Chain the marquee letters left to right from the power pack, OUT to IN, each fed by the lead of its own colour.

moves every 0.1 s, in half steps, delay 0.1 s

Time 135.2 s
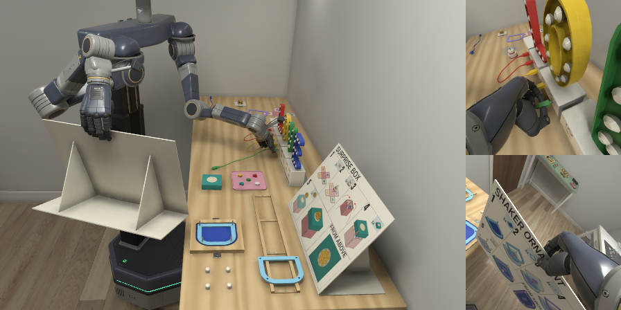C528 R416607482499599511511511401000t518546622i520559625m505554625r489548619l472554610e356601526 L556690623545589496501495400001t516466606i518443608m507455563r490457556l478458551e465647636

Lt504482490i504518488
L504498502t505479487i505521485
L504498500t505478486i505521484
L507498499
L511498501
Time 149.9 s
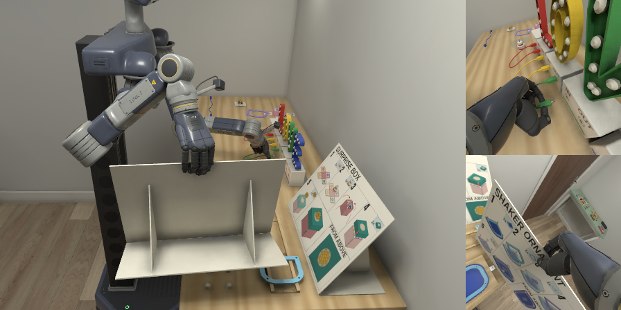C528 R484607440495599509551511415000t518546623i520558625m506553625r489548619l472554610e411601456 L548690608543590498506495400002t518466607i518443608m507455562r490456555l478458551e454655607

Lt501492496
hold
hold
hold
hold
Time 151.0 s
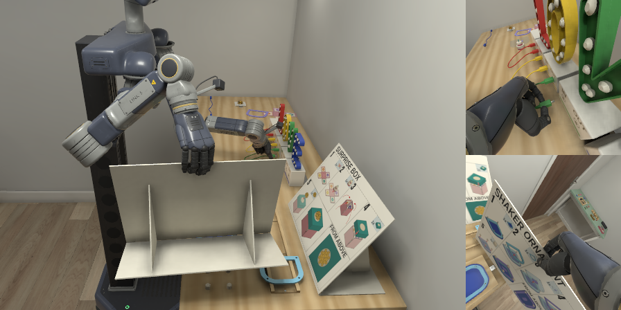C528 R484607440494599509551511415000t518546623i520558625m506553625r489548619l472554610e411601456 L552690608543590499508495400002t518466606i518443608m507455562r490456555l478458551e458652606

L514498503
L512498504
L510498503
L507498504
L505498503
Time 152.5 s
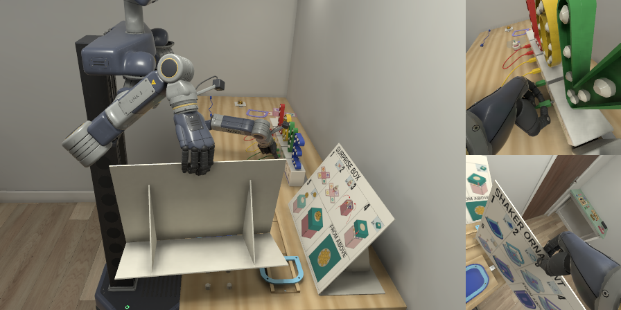C528 R484607440494599509551511415000t518546623i520558625m506553625r489548619l472554610e411601456 L557690608543590499508495401001t517465606i518443608m507455562r490456555l478458551e462650605

hold
hold
hold
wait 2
Lt503482490i504518487
L504498502t503479487i505521484
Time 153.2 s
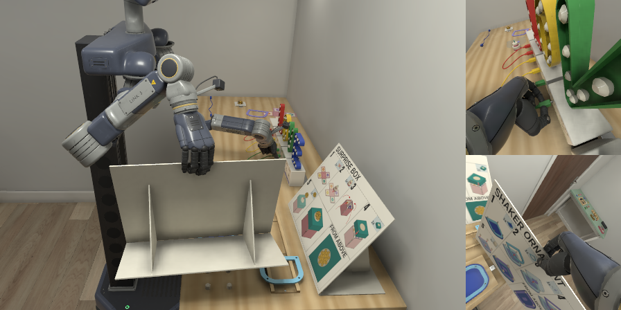C528 R484607440495599509551511415000t518546623i520558625m506553625r489548619l472554610e411601456 L557690608543590499508495401001t518465606i518443608m507455562r490456555l478458551e462650605

L506496501t504478486
L508496502t504478486i505522483
L511496501
L513496500
L514496498
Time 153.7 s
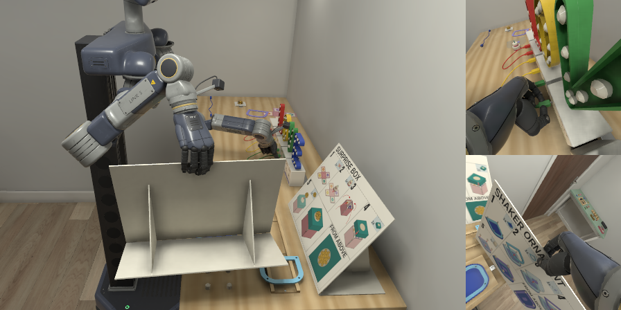C528 R483607440495599509551511415000t518546623i520558625m506553625r489548619l472554610e411601456 L557690608543590499509495401000t517464605i519443608m507455562r490456555l478458551e463649604

L516496499
L516496499
L519496498
hold
hold
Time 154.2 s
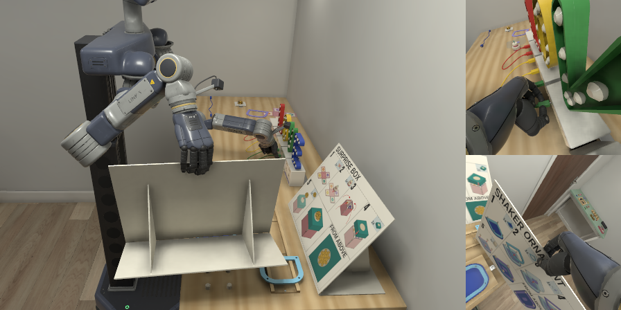C528 R483607440495599509551511415000t518546623i520558625m506553625r489548619l472554610e411601456 L559690608543590499509495401000t516464605i519443608m507455562r490456555l478458551e465648604

hold
hold
L509496500500500500500t502488494i502513493
L506496501t500500499i500501500
L504498502t500502500i499499500
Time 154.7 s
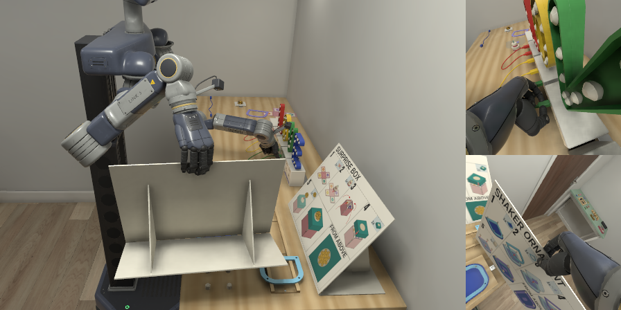C528 R483607440495599509551511415000t518546623i520558625m506553625r489548619l472554610e411601456 L559690608543590500509495401000t516464605i522443609m507455562r490456555l478458551e465648604

L499498502t501503501i497497499
Lt501504500i499497499
Lt500504501i499497500
Lt500502500i499496500m500500501r500501501l500500501
Lt501500501i499498500m500501505r500502504l500501504
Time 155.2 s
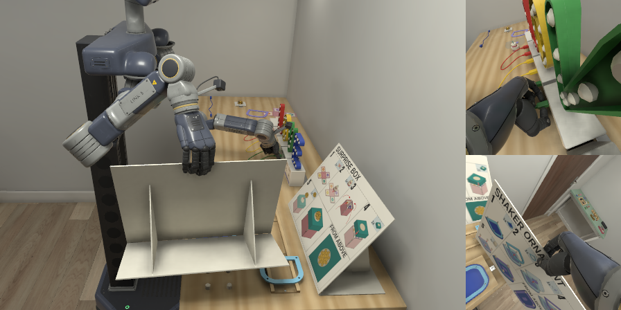C528 R484607440494599509551511415000t518546623i520558625m506553625r489548619l472554610e411601456 L559690608543590499509495401007t516469606i519438608m507455562r490456555l478458551e464648604

Lm500502507r500503505l500501503
L496500503m500502508r500502506l501502505
L493492501t501502500i500499500m500500506r500501503l500500503
L486480502m500500504r500500502l500500503
L474462507498506499500r500500502
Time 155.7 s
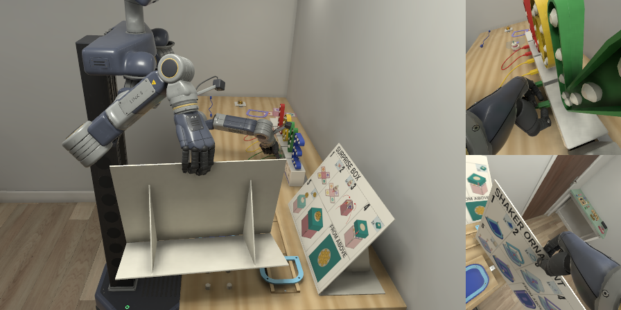C528 R484607440494599509551511415000t518546623i520558625m506553625r489548619l472554610e411601456 L558689608543590499509495401008t517470606i518436608m507457572r490460562l478460557e463649604

L455444518500518500500
L443440536501532498500r500500502l501500501
Rm499488493r500495497 L438454556501544498500r500500502
L437470571501552498500
L441482582501556498500l500501501
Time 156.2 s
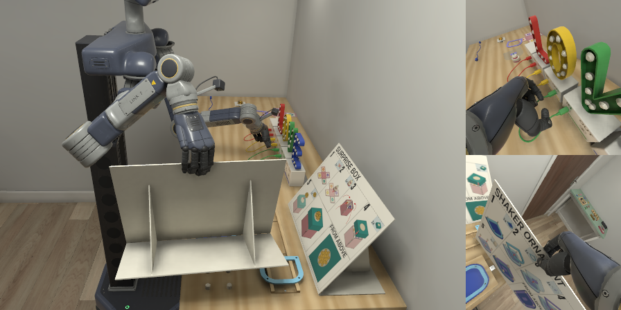C528 R484607440494599509551511415000t518546623i520558625m505553624r488547619l472554610e411601456 L545676617542590487481495402009t517471606i518436608m507457574r490460565l478460558e445660616

Rm501491495r501494497 L446488585501556498500
L450492587502556496500
L450496589502556496500
Rt493530482m500490494 L454500591499556497500l501500500
L457504590499556497500
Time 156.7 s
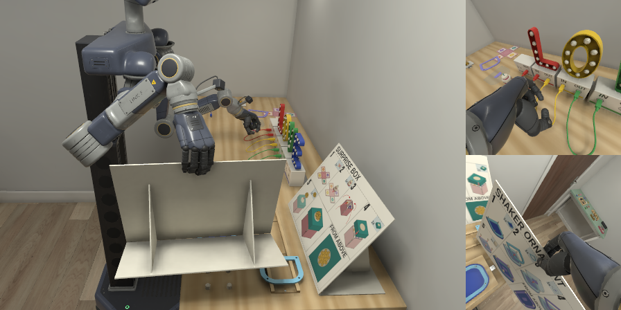C528 R484607440494599509551511415000t518546623i520558625m505553624r488547619l472554610e411601456 L531674639532589468434497425009t517471606i518436608m507457574r490460566l478461559e427664629

L458508591500556496500
L458514588499556497500
L457518586499558497500
L457522581500556496500
L458524575500552496500
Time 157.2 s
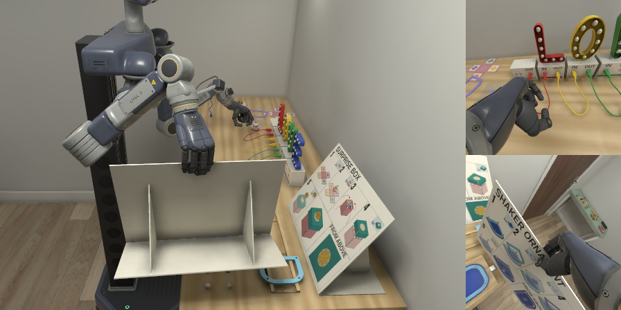C528 R484607440494599509551511415000t518546623i520559625m504553624r488547619l472554610e411601456 L519678663514588455405498468009t517471606i518436608m507457574r490460566l479461559e440663630

L465522561499542497500
L474514543500526500500
L486508524500512500500
L493504510
L496502503502502501500
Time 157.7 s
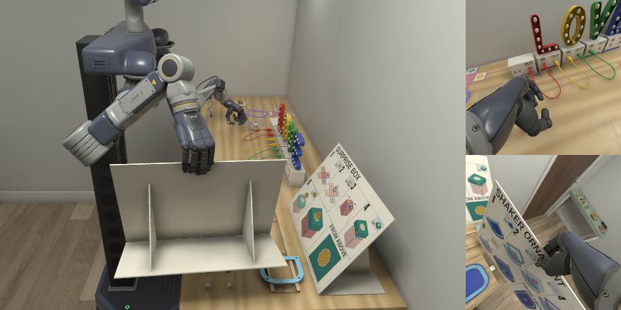C528 R484607440494599509551511415000t518546623i520559625m504553624r488547619l472554610e411602456 L512682675503588452400500494009t517471606i518436608m507457574r490460566l479461559e451660636

L497500501
L499500502500500500500
B499502500
B496509500
B493519500
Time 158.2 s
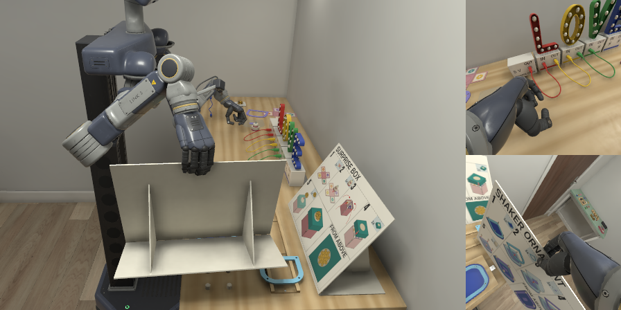C528 R484608440494599509551511415000t518546623i520559625m504553624r488547619l472554610e410602457 L512682675502588453400500495009t517471606i518436608m507457574r490460566l479461559e450660638

L495500506 B489530500
B485539500
B482547500
Rm500491495 B479552500
B477557500
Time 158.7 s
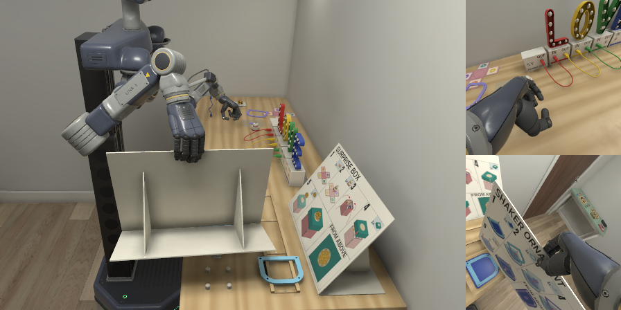C528 R475607461495599509551511415000t518546623i520558625m504553624r488547619l472554610e401601479 L503682695502588453400500495009t517471606i518436608m507457574r490460566l479461559e440660660

B477560500
Rm501492496 B477561500
B476561500
B477559500
B479555500
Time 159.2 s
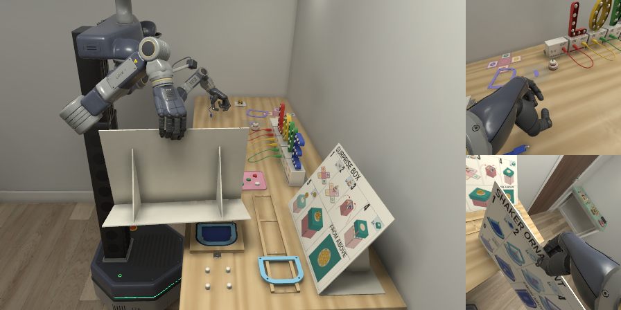C528 R460607493494599509551511415000t518546623i520559625m503553624r488547619l472554610e386602511 L488682727502588453400500495009t517471606i518436608m507457574r490460566l479461559e426660692

B481549500
B483542500
B487533500
B491524500
B495514500
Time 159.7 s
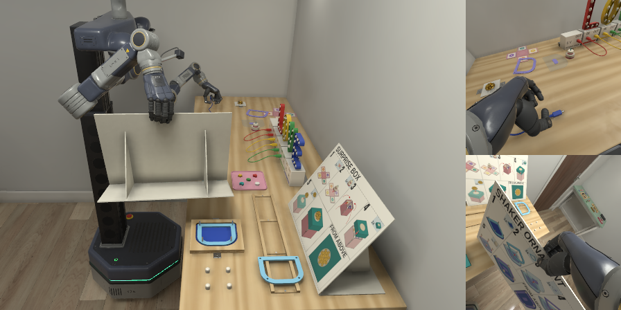C528 R449607517495599509551510415000t518546623i520559625m503553624r488547619l472554610e377601532 L477682751503588452400500495009t517471606i518436608m507457574r490460566l479461559e416660713

hold
hold
hold
hold
hold
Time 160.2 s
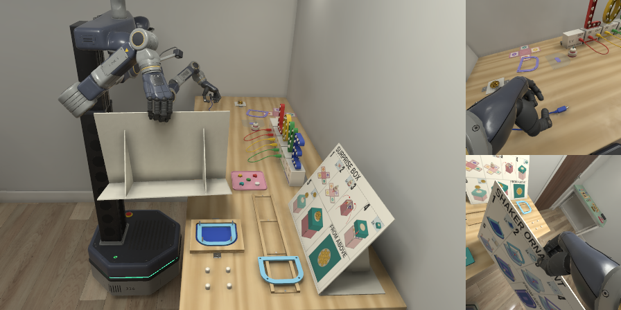C528 R449608517494599509551511415000t518546623i520559625m503553624r488547619l472554610e376602533 L477682752502588453400500495009t517471606i518436608m507457574r490460566l479461559e416660714

hold
hold
hold
hold
L498506495
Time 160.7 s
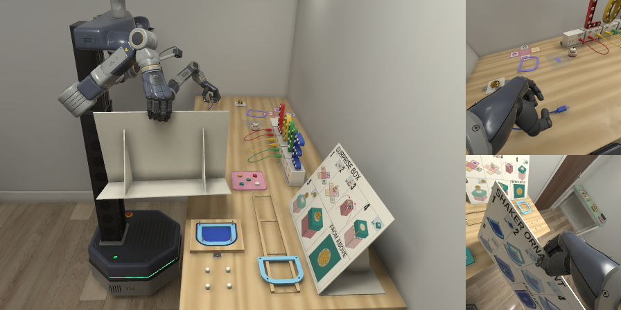C528 R449607518494599509551511415000t518546623i520559625m503553624r488547619l472554610e376602533 L477682752502588453400500495009t517471606i518436608m507457574r490460566l479461559e416660714

R496496503 L497516487
L497532476503500499500
L497546465
L497552465503500499500
L497554471
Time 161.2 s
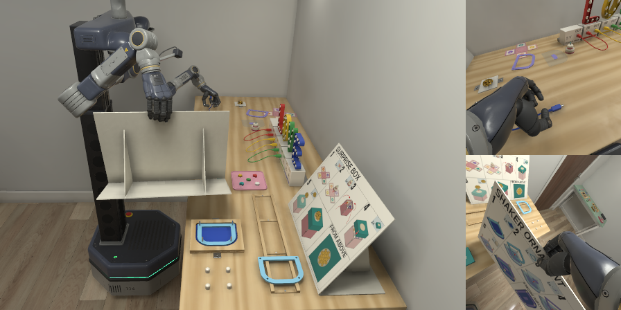C528 R448607518494599509551511415000t518546623i520559625m503553624r488547619l472554610e376602533 L476690746502589454400500495009t517471606i518436608m507457574r490460566l479461559e406663709

L498544481
L499528493
L498512499500500500500
hold
hold
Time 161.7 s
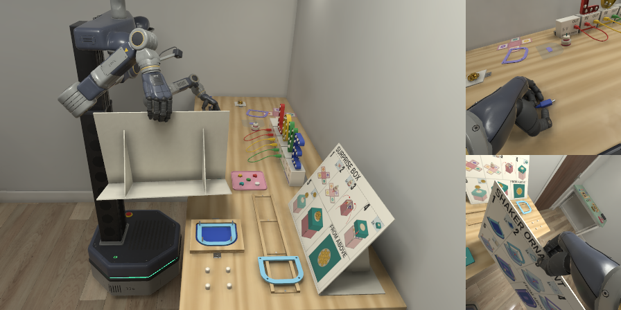C528 R448607518494599509551511415000t518546623i520559625m503553624r488547619l472554610e376601533 L476698742502589455400500495009t517471606i518436608m507457574r490460566l479461559e402664708

L497502501t500496500i500505500
L499504502t500495500
Li501505500
L496504503i501505500
L496506503t500498500i501505500
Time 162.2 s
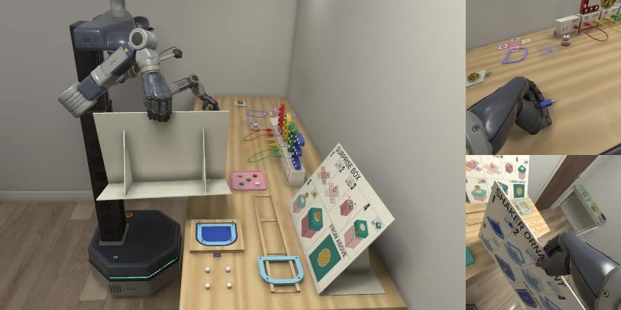C528 R448607517495599509551511415000t518546623i520559625m503553624r488547619l472554610e376601533 L477698742502589455400500495002t518466606i518441608m507457574r490460566l479461559e402664708

Lt500500499i500503498
Lt500494496i501507495m500500498r500500498l500500498
L496506503t501487493i502512492m500500497r500500497
Lt501486492i503513492m500500497r500500497l501500497
Lt501485493i502515492m500500497r500500497
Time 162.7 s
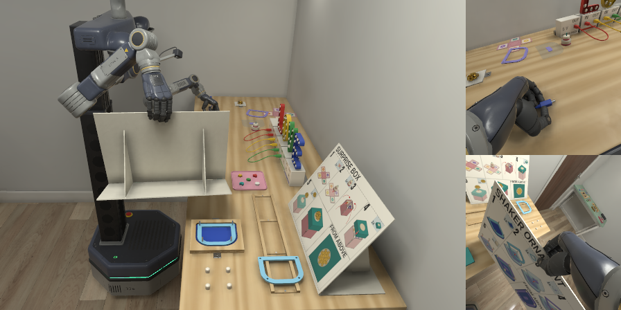C528 R448607518494599509551511415000t518546623i520559625m503553624r488547619l472554610e376601533 L476699742502589455400500495001t519466605i521443607m507457571r490460564l479461557e402664708

Lm500500497r500500497l501499498
L496496503t501485492m500500497r500500497l500500498
L496486503i503515491m500500497r500500497l500500498
L499466502t501486492i503513491m500500497r500499497l500500498
L499446502498500499500t500491495i502509494m500500497r500499497l500499498
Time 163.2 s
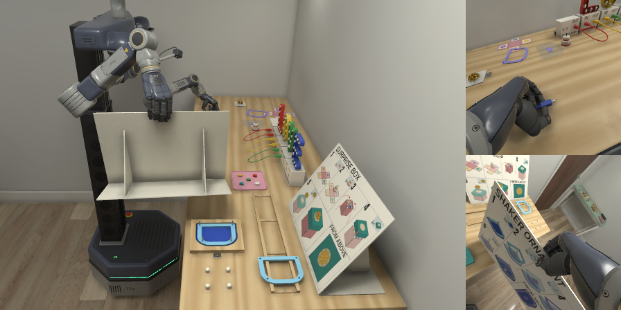C528 R449607518494599509551511415000t518546623i520559625m503553624r488547619l472554610e376601533 L476697742502589455400500495001t518466606i519443608m507457566r490460559l479460554e403664708

L497430501496500500500t500493497i501507496l500499498
Rt493531481r501496498 L498420499491500500500m500499498r500499498
L498412499487500500500t500493496i501508495l500499499
L498406499483500498500t500491495i502509494m500499499r500498499
L499400497479500498500t500489494i502511493
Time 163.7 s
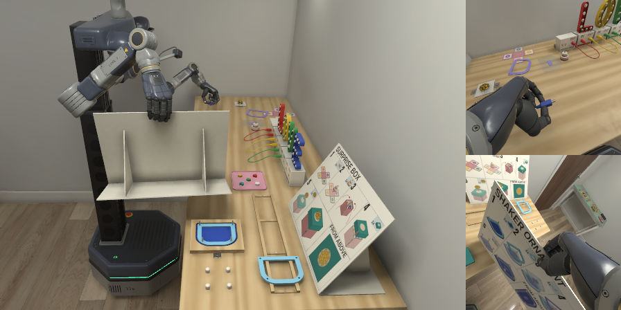C528 R448607518494599509551511415000t518546623i520559625m503553624r489547619l472554610e376601533 L476675741503586448400500495001t518466606i518443608m507456563r490459556l478459551e412662711

L499398497476500499500t501488493i503512492m500499500
L499406497478502500500t501486492i503514491r499499500e528486548
L499420497480502499500t502485491i504515490e489496566
L496428498480500499500e477498567
L497414496476500499500i503515490e484490571
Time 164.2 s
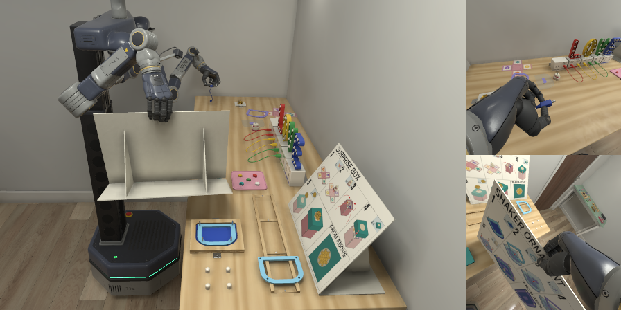C528 R449607518494599509551511415000t518546623i520559625m503553624r489547619l472554610e376602533 L477650739503574433400500495002t518466606i518443608m507455563r490457556l478458551e417659724

L500398496472500497500e494480573
L500392496471500499500e503474569
L498390495471500499500e510470564
L498396495472500497500e506470559
L497406496474500498500e499470555
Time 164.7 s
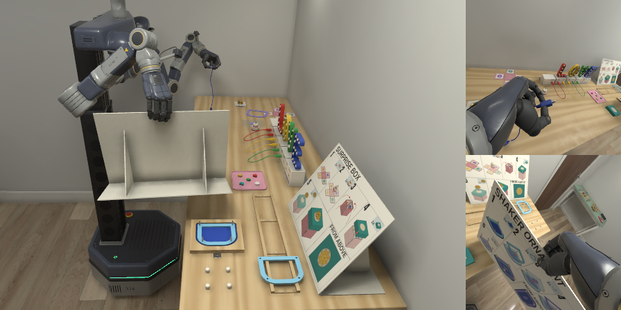C528 R449607518494599509551511415000t518546623i520559625m503553624r489547619l472554610e376602533 L477621737504556417400500495002t518466606i520443608m507455563r490457556l478458551e417652743

L498430499480500499500e494476544
L498456499487500498500t501486492i502514491e492484529
L498478499t501488493i502513492m500500499e493492514
Lt500492496i501508495r500500499l500499499
Lt500494497i501507496
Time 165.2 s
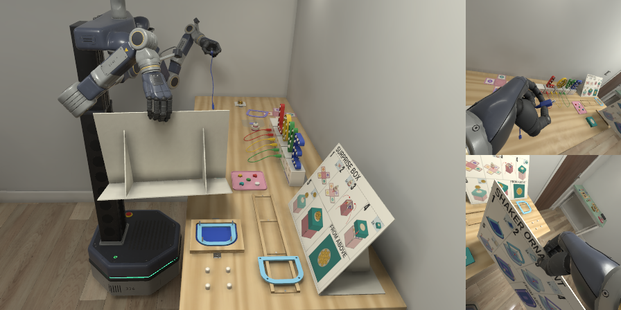C528 R448607518494599509551511415000t518546623i520559625m503553624r489547619l472554610e376601533 L477607736504546411400500495002t518466606i518443608m507455562r490457556l478458551e416647750

hold
hold
hold
hold
B500496500
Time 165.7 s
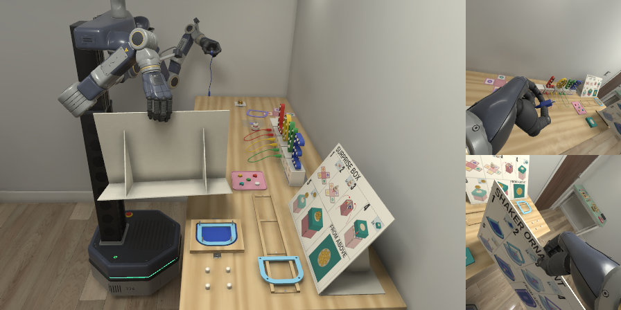C528 R448607518494599509551511415000t518546623i520559625m503553624r489547619l472554610e376601533 L477607736505545411400500495002t518466606i518443608m507455562r490457555l478458550e416648750

B501490500
B502483500
B503477500
B503471500
B503466500
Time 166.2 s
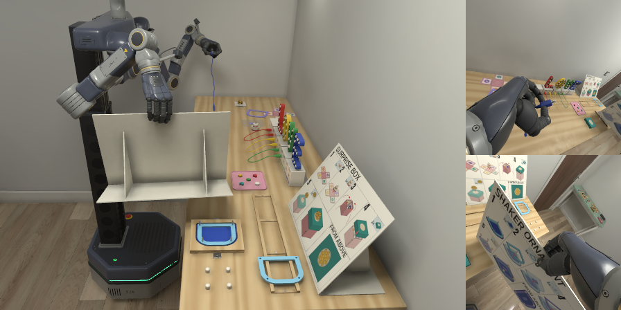C528 R450607510494599509551510415000t518546623i520559625m503553624r489547619l472554610e378601523 L478607728505545411400500495002t518466606i518443608m507455562r490457555l478458550e417648740

B504460500
B505455500
B505451500
L499498497 B506447500
B506443500
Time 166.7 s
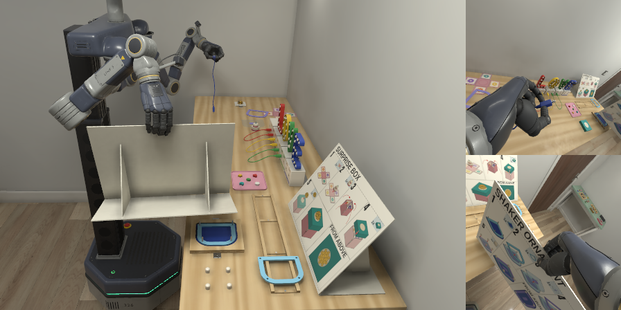C528 R454607486494599509551511415000t518546623i520559625m503553624r489547619l472554610e382601498 L482607704505545411400500495002t518466606i518443608m507455562r490457555l478458550e421648715

B506440500
B507437500
B507435500
B507434500
B507433500
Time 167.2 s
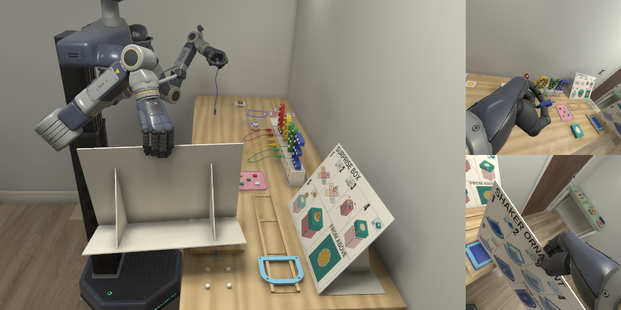C528 R459607452494599509551511415000t518546623i520559625m503553624r489547619l472554610e387601463 L488607670505545411400500495002t518466606i518443608m507455562r490457555l478458550e427648680

B507432500
B507432500
B507433500
B507434500
B507436500
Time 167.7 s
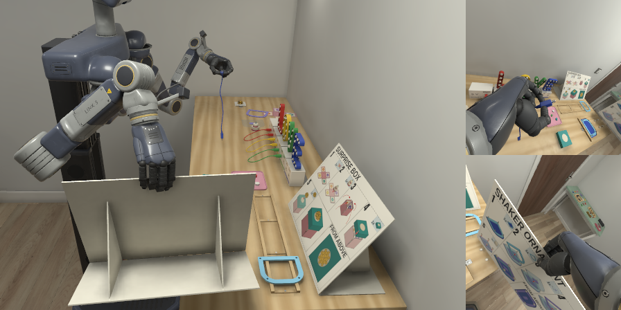C528 R465607415494599509551511415000t518546623i520559625m503553624r489547619l472554610e393601427 L494607633505546411400500495002t518466606i518443608m507455562r490457555l478458550e433648643

B507439500
B506443500
B506446500
B505450500
B505454500
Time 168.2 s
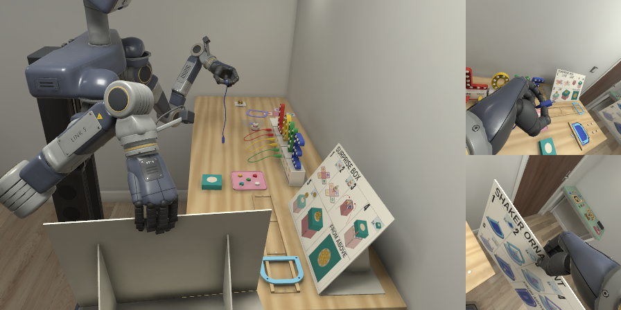C528 R471607383494599509551511415000t518546623i520559625m503553624r489547619l472554610e398601396 L499607601505546411400500495002t518466606i518443608m507455562r490457555l478458550e438648612

B504459500
B504464500
B503470500
B503476500
B502482500
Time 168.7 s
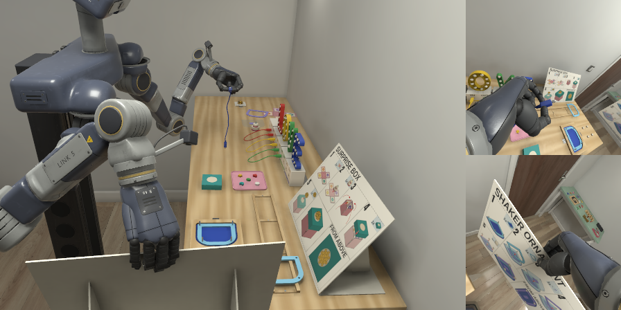C528 R474607362494599509551511415000t518546623i520559625m503553624r489547619l472554610e401601377 L502607581505546411400500495002t518466606i518443608m507455562r490457555l478458550e441648594

B501488500
B500494500
hold
hold
hold
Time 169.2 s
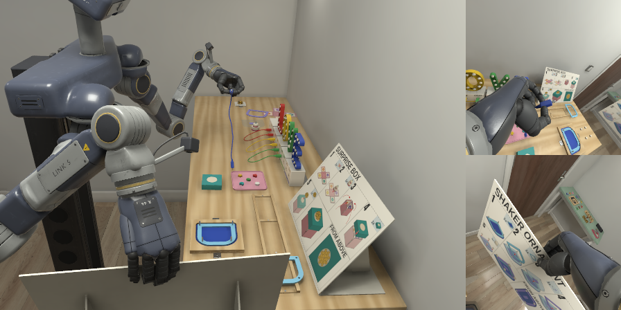C528 R474607358494599509551511415000t518546623i520559625m503553624r489547619l472554610e402601374 L503607577505546411400500495002t518466606i518443608m507455562r490457555l478458550e441648591

hold
hold
hold
hold
hold
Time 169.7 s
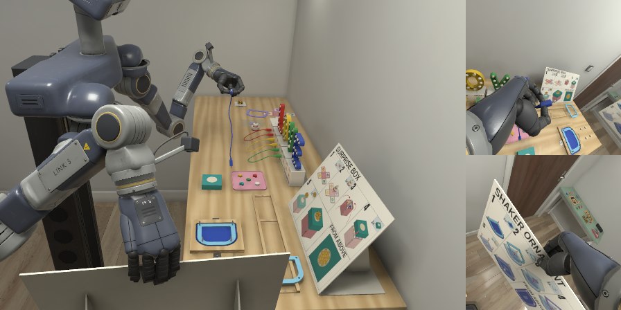C528 R474607358494599509551511415000t518546623i520559625m503553624r489547619l472554610e402601374 L503607577504546411400500495002t518466606i518443608m507455562r490457555l478458550e441648591

hold
hold
L491500509500492500500i502508495l501501501e485504504
L485500517500482500500e465508507
L473500527500466500500e445516503
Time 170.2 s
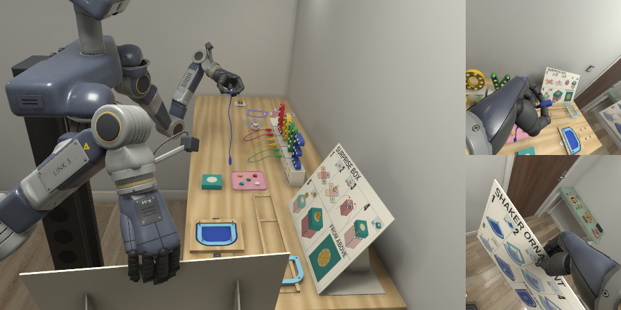C528 R475607359494599509551511415000t518546623i520559625m503553624r489547619l472554610e402601374 L502607578508546411400500491002t518466606i519443608m507455562r490457555l478458551e438648591

L465500534500452500500e441524488
L459500537500444500500e449530472
L458504539500440500500
L458512539500438500500t501492496i501509494m500500501
L464524536500440500500t501491496i501511493
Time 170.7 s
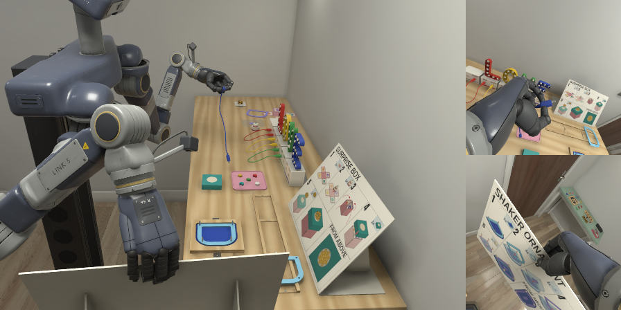C528 R474607359494599509551511415000t518546623i520559625m503553624r489547619l472554610e402601374 L494608588549546426417500445002t518466606i519443608m507455562r490457555l478458551e424656583

L494554526503450504500t501489495i502512492
L531582514505462507500t501487493i503513491
L563590503508468511500t502486492i504515490
L581584499510466516500t502485492
L590582499511464519500
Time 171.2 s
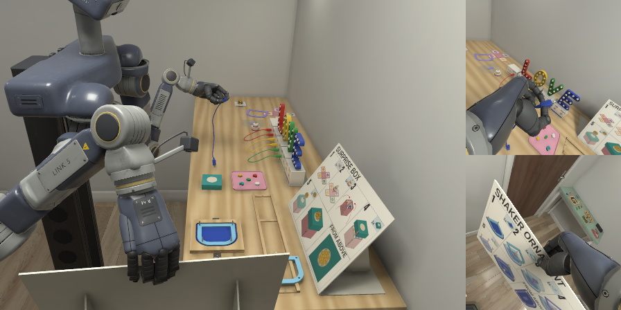C528 R474607358494599509551511415000t518546623i520559625m503553624r489547619l472554610e402601374 L502626594572552454447499415002t518466606i518443608m507455563r490457555l478458551e419664560

L590582499510464521500
L584586498509466522500
L578590497508466524500
L569596497506468528500
L562602498503470530500
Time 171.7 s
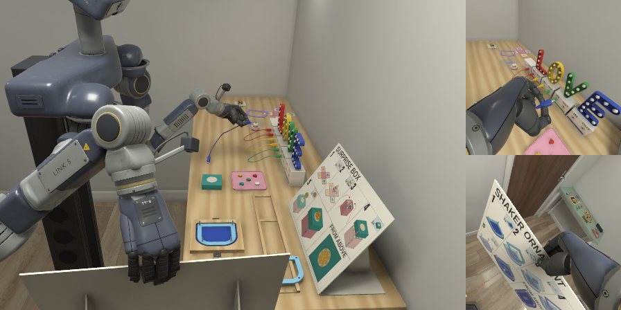C528 R474607358494599509551511415000t518546623i520559625m503553624r489547619l472554610e402601374 L524650594569570482477498403002t518466606i518443608m507455563r490457555l478458551e424663561

L555604498500472531500
L549602500500474531500
L549596500500478527500
L550586503498484521500
L552572504497490514500
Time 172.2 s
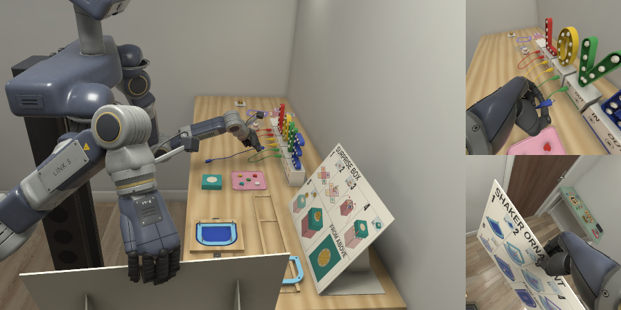C528 R474607358494599509551511415000t518546623i520559625m503553624r489547619l472554610e402601374 L539679594550586497501496400002t519466606i518443608m507455563r490457555l478458551e440658568

L549556505498494508500e552474517
L536536505
L521518504
L509506500498500499500t501487493i503514491
Lt500491496i502510494m500500499l500499500
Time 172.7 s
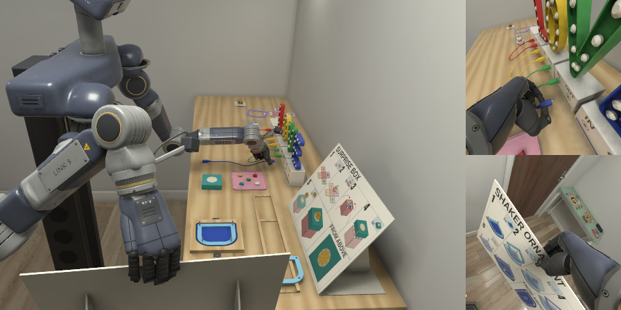C528 R474607358494599509551511415000t518546623i520559625m503553624r489547619l472554610e402601374 L549690595545589498506495400002t519466606i518443608m507455563r490457555l478458551e449654570

Lt500494497i502507495
hold
hold
hold
hold
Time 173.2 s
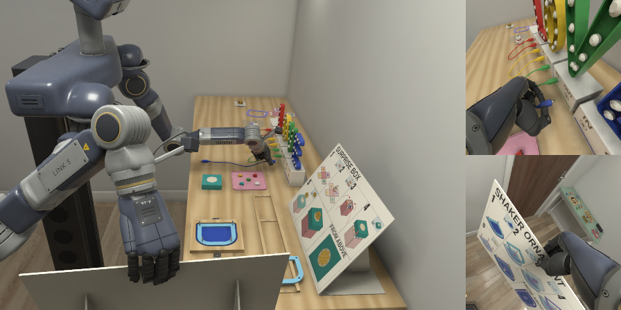C528 R474607358494599509551511415000t518546623i520559625m503553624r489547619l472554610e402601374 L549690595545589498506494400002t518466606i520443608m507455562r490457555l478458551e449654570

hold
L507500504500498500500
L516500504500496500500
L521498502500496500500
L520500501500496500500
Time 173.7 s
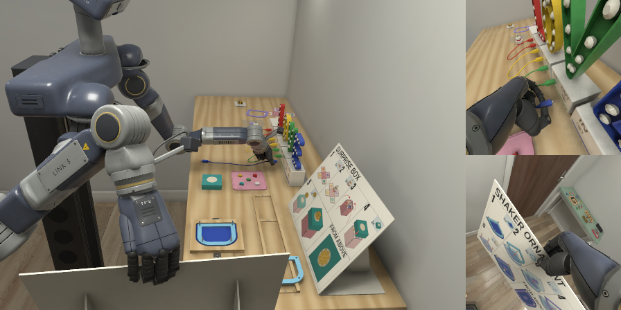C528 R474607358494599509551511415000t518546623i520559625m503553624r489547619l472554610e402601374 L553690595545589499508495400002t518466606i520443608m507455562r490457555l478458551e453652570

L514500503
L512498504
L510498503
L505500503
L504498502
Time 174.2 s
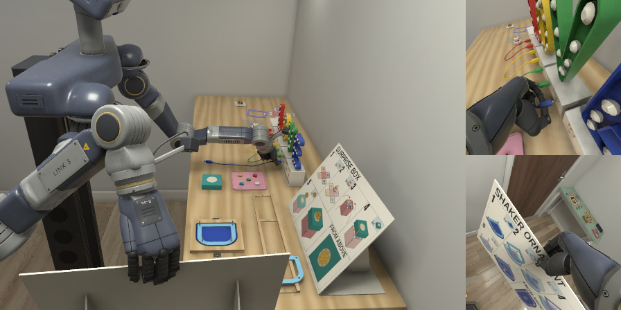C528 R474607358494599509551511415000t518546623i520559625m503553624r489547619l472554610e402601374 L556690595545589499509495401002t518466606i520443608m507455562r490457555l478458551e457650570

L504498502
L504498500
L504498500t501492496i501509495m500500501l501501500
L506498501t502490496i501510494
L506498501t502489495i501512493
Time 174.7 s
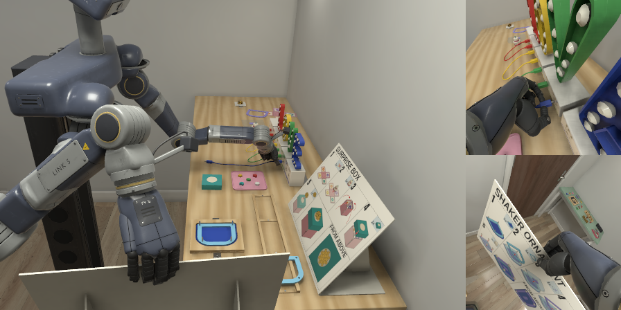C528 R474607358495599509551511415000t518546623i520559625m503553624r489547619l472554610e402601374 L557690595545589499509495401002t517466606i519443608m507455563r490457555l478458551e458649570

Lt502487494i502513492
L504496500t503486493i501515491
Li500516490
Lt504485492i503516489
hold
